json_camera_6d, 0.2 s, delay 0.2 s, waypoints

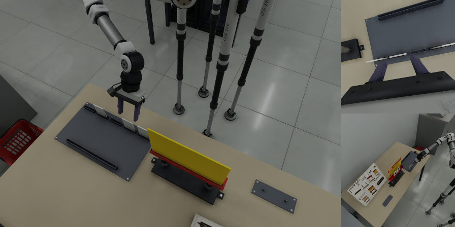R -169 3 914, -17 80 57, -87 -39 29, 64. Base. Camera 869, -3 -54 -84
{"arm": {"position": [-0.169, 0.003, 0.914], "rotation": [-0.455, 0.451, -0.768, -0.874, -0.391, 0.288], "gripper": 0.064}, "base": [0.000, 0.000, 0.000]}

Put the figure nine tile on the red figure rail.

{"arm": {"position": [-0.177, 0.024, 0.928], "rotation": [-0.455, 0.454, -0.766, -0.874, -0.393, 0.286], "gripper": 0.064}, "base": [0.000, 0.000, 0.000]}
